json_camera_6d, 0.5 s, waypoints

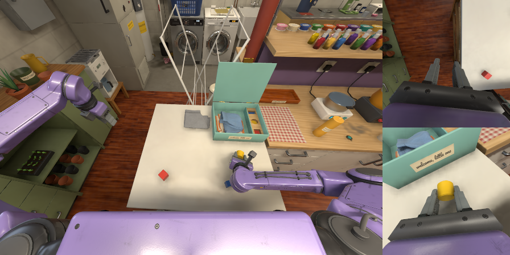R 260 155 684, 31 -23 92, 92 32 -22, 38. L -374 -30 580, 4 46 89, 95 26 -17, 33. Base. Head 0 55. Camera 687, 0 -57 -82
{"right": {"position": [0.260, 0.155, 0.684], "rotation": [0.243, -0.918, -0.312, 0.921, 0.320, -0.224], "gripper": 0.038}, "left": {"position": [-0.374, -0.030, 0.580], "rotation": [0.309, -0.848, 0.431, 0.950, 0.258, -0.174], "gripper": 0.033}, "base": [0.000, 0.000, 0.000], "head": [-0.001, 0.959]}

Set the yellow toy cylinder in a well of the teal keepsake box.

{"right": {"position": [0.283, 0.072, 0.642], "rotation": [-0.159, -0.984, 0.080, 0.962, -0.172, -0.214], "gripper": 0.028}, "left": {"position": [-0.374, -0.030, 0.580], "rotation": [0.309, -0.848, 0.431, 0.950, 0.258, -0.174], "gripper": 0.033}, "base": [0.000, 0.000, 0.000], "head": [0.001, 0.959]}
